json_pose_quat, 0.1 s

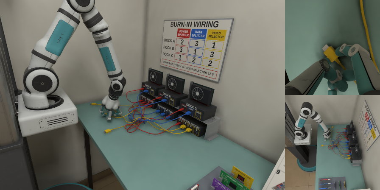R 379 91 813, -11 41 -90, 25 -87 -43, 39, tips 0 28 99, 19 -3 146, 16 22 108, -16 22 108, -13 1 144. Base. Camera 16 -758 1305, 56 75 -36, 81 -58 6
{"arm": {"position": [0.379, 0.091, 0.813], "rotation": [0.216, -0.967, -0.133, 0.027], "gripper": 0.039, "thumb": [0.000, 0.028, 0.099], "index": [0.019, -0.003, 0.146], "middle": [0.016, 0.022, 0.108], "ring": [-0.016, 0.022, 0.108], "little": [-0.013, 0.001, 0.144]}, "base": [0.000, 0.000, 0.000]}

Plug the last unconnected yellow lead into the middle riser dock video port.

{"arm": {"position": [0.380, 0.091, 0.812], "rotation": [0.215, -0.967, -0.134, 0.027], "gripper": 0.038, "thumb": [0.000, 0.028, 0.100], "index": [0.001, -0.002, 0.137], "little": [0.004, 0.006, 0.133]}}
